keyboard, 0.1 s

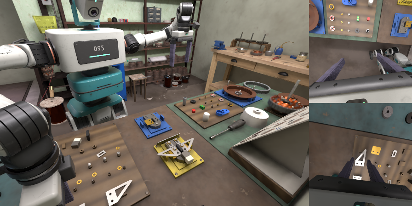R -195 397 154, 0 100 0, -51 0 86, 51. L 154 226 842, 0 100 0, -74 0 -68, 128. Base. Camera 444, 1 52 85, 100 -2 0

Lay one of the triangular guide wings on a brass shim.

R> d1 f6
